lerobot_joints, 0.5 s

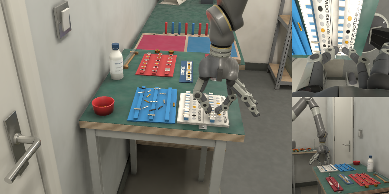R joints -2 35 -33 134 45 27 109, 385 -183 45, 0 0 -100, -98 21 0, 7, tips 0 -17 176, 30 123 158, 0 14 178, -30 120 160. Torso joints 807. Base. Camera 636 616 536, -4 -87 -49, -100 5 -1
{"j1.pos": -1.7, "j2.pos": 35.4, "j3.pos": -33.4, "j4.pos": 134.2, "j5.pos": 45.3, "j6.pos": 27.3, "j7.pos": 109.0, "grip.pos": 5, "thumb_x.pos": 0.0, "thumb_y.pos": -16.5, "thumb_z.pos": 176.0, "index_x.pos": 30.3, "index_y.pos": 123.4, "index_z.pos": 158.2, "middle_x.pos": 0.0, "middle_y.pos": 14.3, "middle_z.pos": 177.9, "ring_x.pos": -30.3, "ring_y.pos": 120.4, "ring_z.pos": 160.0, "t1.pos": 807.4, "forward.pos": 0.0, "left.pos": 0.0, "turn_left.pos": 0.0}

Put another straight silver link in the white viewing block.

{"j1.pos": -2.7, "j2.pos": 34.6, "j3.pos": -34.4, "j4.pos": 134.1, "j5.pos": 43.2, "j6.pos": 28.2, "j7.pos": 110.7, "grip.pos": 6, "thumb_x.pos": 0.0, "thumb_y.pos": -16.5, "thumb_z.pos": 176.0, "index_x.pos": 30.3, "index_y.pos": 122.8, "index_z.pos": 158.3, "middle_x.pos": 0.0, "middle_y.pos": 14.5, "middle_z.pos": 177.9, "ring_x.pos": -30.3, "ring_y.pos": 124.4, "ring_z.pos": 157.0, "t1.pos": 808.1, "forward.pos": -0.1, "left.pos": 0.0, "turn_left.pos": 0.0}
